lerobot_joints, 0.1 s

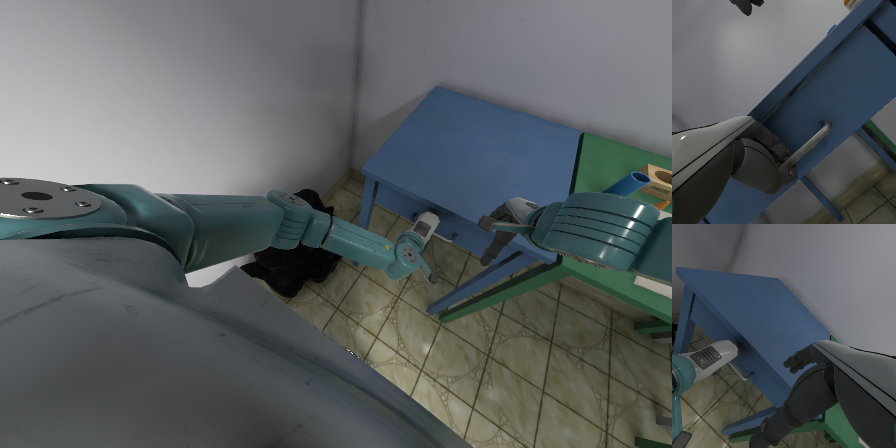R joints 108 33 -110 116 -132 69 -88, 522 -97 204, 0 0 -100, 100 8 0, 96, tips 15 -10 124, 21 104 125, 4 104 125. L joints 55 9 -91 69 -32 -64 106, 607 16 25, 57 0 -82, -82 0 -57, 0, tips 15 -39 123, 21 -51 123, 4 -50 123. Torso joints 226. Base. Camera 160 39 606, 44 30 -85, 57 -82 0
{"right_j1.pos": 107.8, "right_j2.pos": 32.6, "right_j3.pos": -110.4, "right_j4.pos": 116.5, "right_j5.pos": -132.1, "right_j6.pos": 69.4, "right_j7.pos": -87.8, "right_grip.pos": 100, "right_thumb_x.pos": 15.1, "right_thumb_y.pos": -10.3, "right_thumb_z.pos": 123.6, "right_index_x.pos": 20.9, "right_index_y.pos": 104.2, "right_index_z.pos": 124.7, "right_middle_x.pos": 4.3, "right_middle_y.pos": 104.5, "right_middle_z.pos": 125.2, "left_j1.pos": 55.0, "left_j2.pos": 9.0, "left_j3.pos": -90.5, "left_j4.pos": 69.3, "left_j5.pos": -31.9, "left_j6.pos": -64.5, "left_j7.pos": 105.6, "left_grip.pos": 0, "left_thumb_x.pos": 15.5, "left_thumb_y.pos": -38.9, "left_thumb_z.pos": 123.1, "left_index_x.pos": 21.0, "left_index_y.pos": -51.3, "left_index_z.pos": 123.4, "left_middle_x.pos": 4.4, "left_middle_y.pos": -50.4, "left_middle_z.pos": 123.1, "t1.pos": 225.8, "forward.pos": 0.0, "left.pos": 0.0, "turn_left.pos": 0.0}

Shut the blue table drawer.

{"right_j1.pos": 107.7, "right_j2.pos": 32.6, "right_j3.pos": -110.4, "right_j4.pos": 116.3, "right_j5.pos": -132.1, "right_j6.pos": 69.3, "right_j7.pos": -87.9, "right_grip.pos": 100, "right_thumb_x.pos": 15.4, "right_thumb_y.pos": -11.2, "right_thumb_z.pos": 123.6, "right_index_x.pos": 20.7, "right_index_y.pos": 104.3, "right_index_z.pos": 124.8, "right_middle_x.pos": 4.4, "right_middle_y.pos": 104.4, "right_middle_z.pos": 124.8, "left_j1.pos": 55.2, "left_j2.pos": 9.4, "left_j3.pos": -90.2, "left_j4.pos": 70.5, "left_j5.pos": -31.3, "left_j6.pos": -65.0, "left_j7.pos": 104.7, "left_grip.pos": 31, "left_thumb_x.pos": 14.6, "left_thumb_y.pos": -20.5, "left_thumb_z.pos": 124.2, "left_index_x.pos": 22.0, "left_index_y.pos": -68.8, "left_index_z.pos": 126.0, "left_middle_x.pos": 4.9, "left_middle_y.pos": -66.0, "left_middle_z.pos": 125.3, "t1.pos": 226.0, "forward.pos": -0.1, "left.pos": 0.0, "turn_left.pos": 0.0}
